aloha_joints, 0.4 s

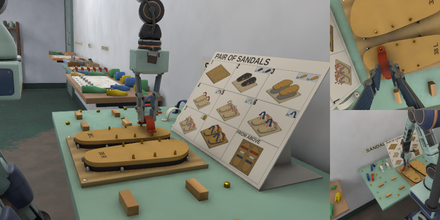R joints -1 31 -10 124 12 26 72, 420 -53 79, 0 0 -100, -100 1 0, 23. Torso joints 398. Base. Camera 122 -788 283, 42 88 -23, 91 -42 5
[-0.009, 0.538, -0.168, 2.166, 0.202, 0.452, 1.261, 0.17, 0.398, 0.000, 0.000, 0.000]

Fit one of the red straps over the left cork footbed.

[-0.001, 0.561, -0.159, 2.166, 0.210, 0.427, 1.253, 0.13, 0.398, 0.000, 0.000, 0.000]
